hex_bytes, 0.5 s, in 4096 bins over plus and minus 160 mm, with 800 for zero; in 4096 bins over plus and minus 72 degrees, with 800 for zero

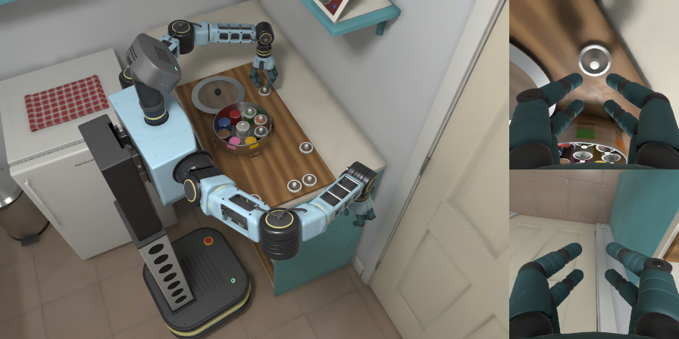R 268 1187 675, 9 99 6, -53 0 85, 26, tips 19 -21 131, 19 21 131, -19 21 131, -19 -21 131. L -8 1249 1333, -3 99 -11, 97 1 -25, 25, tips 18 21 131, 19 -21 131, -19 -20 131, -19 20 131. Base. Camera 1337, -3 81 58, 100 4 0

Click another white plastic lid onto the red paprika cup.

800800800800800800C3D80080080080080080080080080080080080082480A9AB7F6806801C4C800800800800800800800800800800800800800800800
